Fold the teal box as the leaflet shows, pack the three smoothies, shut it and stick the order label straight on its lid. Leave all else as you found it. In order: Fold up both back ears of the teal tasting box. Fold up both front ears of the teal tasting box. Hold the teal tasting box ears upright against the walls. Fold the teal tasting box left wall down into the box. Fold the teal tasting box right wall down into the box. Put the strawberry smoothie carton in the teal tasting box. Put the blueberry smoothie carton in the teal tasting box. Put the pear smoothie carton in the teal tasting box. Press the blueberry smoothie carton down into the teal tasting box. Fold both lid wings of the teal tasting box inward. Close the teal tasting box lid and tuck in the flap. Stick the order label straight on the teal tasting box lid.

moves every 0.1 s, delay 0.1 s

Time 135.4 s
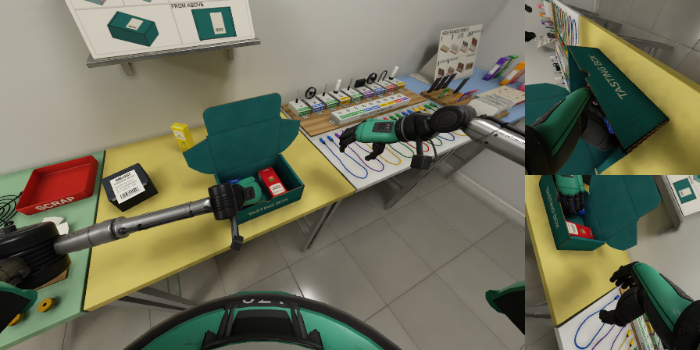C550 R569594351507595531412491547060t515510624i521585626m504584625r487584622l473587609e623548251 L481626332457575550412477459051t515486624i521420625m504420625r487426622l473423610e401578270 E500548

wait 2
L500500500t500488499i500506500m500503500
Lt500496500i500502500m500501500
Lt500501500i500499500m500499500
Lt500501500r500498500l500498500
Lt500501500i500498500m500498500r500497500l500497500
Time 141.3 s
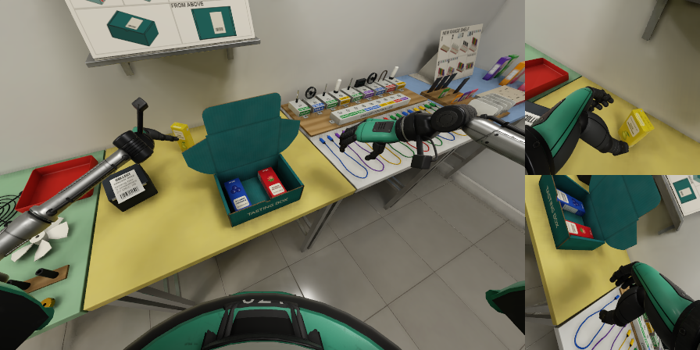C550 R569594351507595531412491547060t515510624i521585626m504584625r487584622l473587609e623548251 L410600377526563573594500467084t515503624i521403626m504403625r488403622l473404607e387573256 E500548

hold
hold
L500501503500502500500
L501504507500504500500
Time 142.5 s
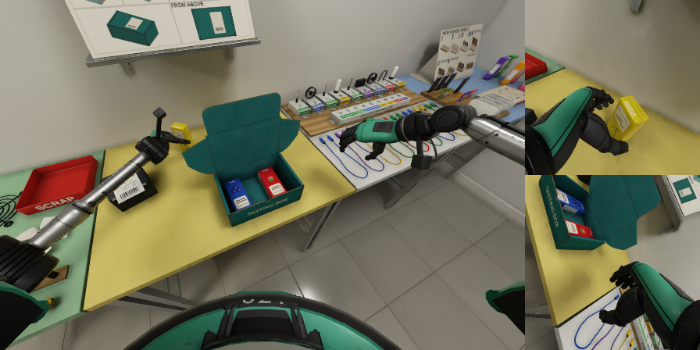C550 R569594351507595531412491547060t515510624i521585626m504584625r487584622l473587609e623548251 L415614390531563571591500459081t515501624i521405626m504405625r488404622l473407608e397579264 E500548

L503506508t500499500i499500500m499500500
L502504505t500495500i500502500m500502500
L501501502t500503500m500502500
Lt500502500
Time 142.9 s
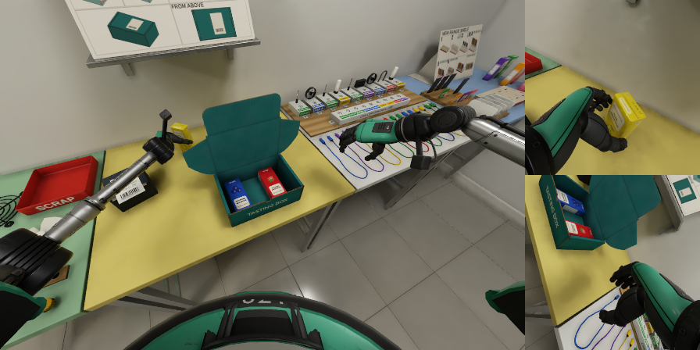C550 R569594351507595531412491547060t515510624i521585626m504584625r487584622l473587609e623548251 L416616393531563571591500460073t515495625i521407626m504407625r488407622l473407608e400579267 E500548

hold
Lt500499500i500502500m500503500r500502500l500507502
Lt500493500i500508500m500508500r500508500l500509502
Lt500490500i500512500m500512500r500512500l500508501
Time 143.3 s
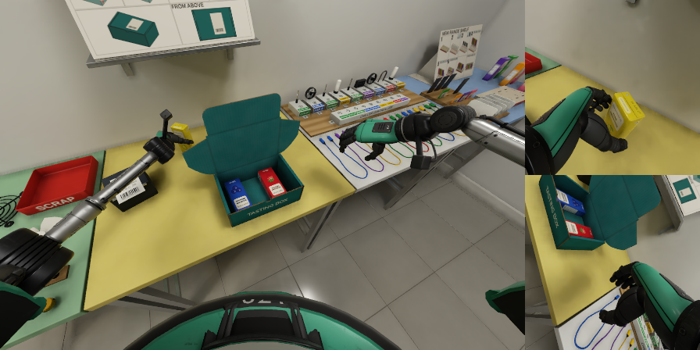C550 R569594351507595531412491547060t515510624i521585626m504584625r487584622l473587609e623548251 L416616393531563571592500460072t515497625i521409625m504409625r488409622l473411609e400580267 E500548

Lt500490500i500511500m500512500r500512500l500505500
Lt500497500i500505500m500505500r500505500l500504500
Lt500501500i499500500m500499500r500505500l499505500
Lt501495500i500503500m500500499
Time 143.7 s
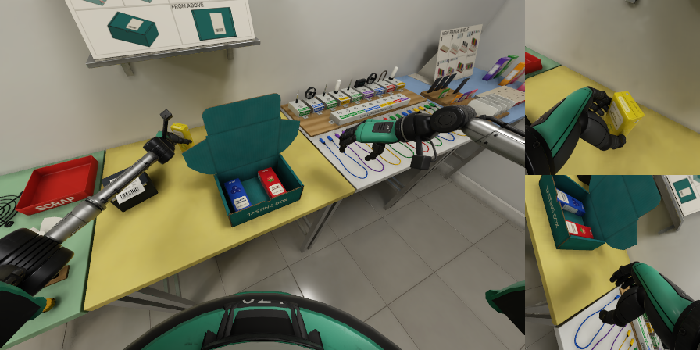C550 R569594351507595531412491547060t515510624i521585626m504584625r487584622l473587609e623548251 L416616393531563571592500460055t515490625i521420626m504420625r488421622l473418609e400580267 E500548

Lt501487499i500506499m500502499
Lt501484498i500509499m500504499l500501500
L499495499
L499489498t501483498i500512499m500507500r500504500l500504500
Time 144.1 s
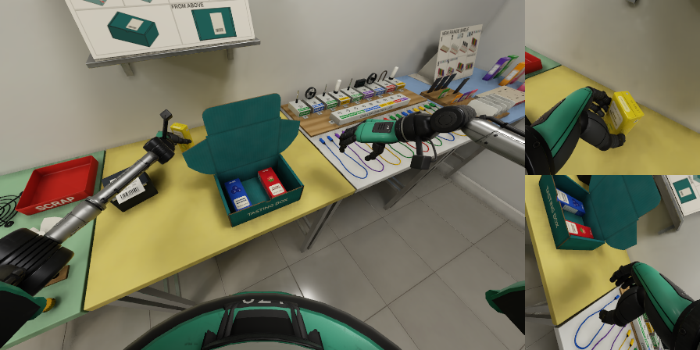C550 R569594351507595531412491547060t515510624i521585626m504584625r487584622l473587609e623548251 L416616393531563571592500460052t515487624i521420625m504420625r488424622l472422609e400580267 E500548

L498479496i500513498m500508499
L498472495
L498474495m500507499r500503499
L500481497t503484498i499510499m500506499l500501500
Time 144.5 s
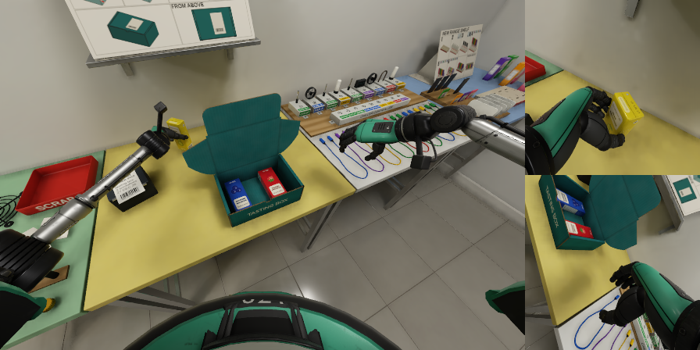C550 R569594351507595531412491547060t515510624i521585626m504584625r487584622l473587609e623548251 L415608391531563571592500460051t514488625i521422625m504422625r488427622l472425609e398578266 E500548

L500490498t502485498m500505499
Lt502486498i500509499r500501500
Lt501487498
Lt501487499i500508499m500504499
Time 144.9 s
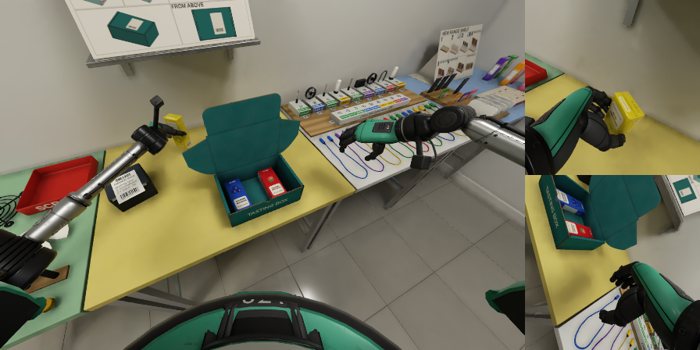C550 R569594351507595531412491547060t515510624i521585626m504584625r487584622l473587609e623548251 L415605391531563571592500460051t515488624i521422625m504422625r487427621l472426609e396577266 E500548

hold
L501497495499501500500t501488499
L502493487498503501500t502487499e487493492
L503485472496507502500e475485482
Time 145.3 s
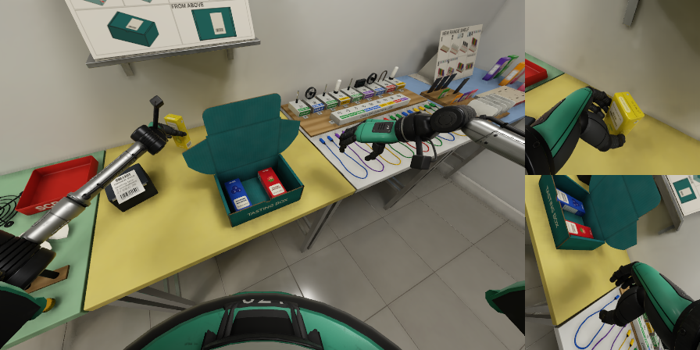C550 R569594351507595531412491547060t515510624i521585626m504584625r487584622l473587609e623548251 L416605390532564570591500459052t515489624i521422625m504422625r487427622l472426609e396577265 E500548

L505477454494512503500e463473471
L507469441491516505500e457460463
L510466434489519508500e457446461
L512465432487522510500
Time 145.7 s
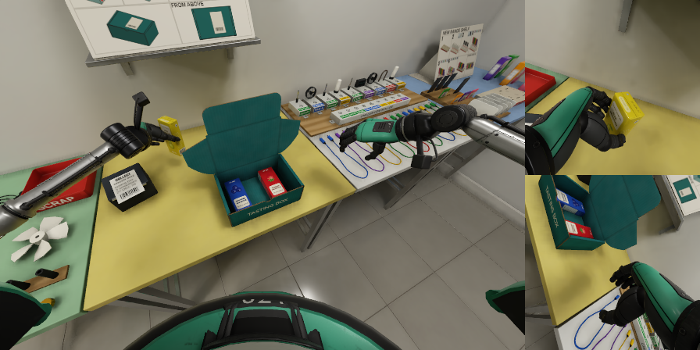C550 R569594351507595531412491547060t515510624i521585626m504584625r487584622l473587609e623548251 L418595371538571558583500445052t515489624i521422625m504422625r487427622l472426609e383567255 E500548

L514465432486526512500
L518466433486530515500
L523466435486533518500
L532468440487536520500
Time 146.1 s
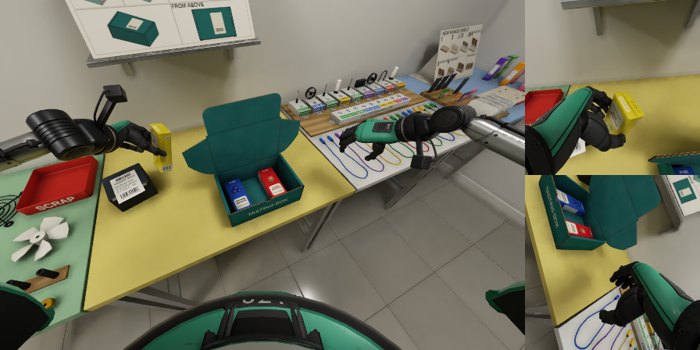C550 R569594351507595531412491547060t515510624i521585626m504584625r487584622l473587609e623548251 L424585347540585534563501422052t515489624i521422625m504422625r487427622l472426609e371539241 E500548

L544470446489538522500
L552476458492537523500e502536523
L555484472496535523500t500486499r500502500e511566549
L556489483499535523500e525569568
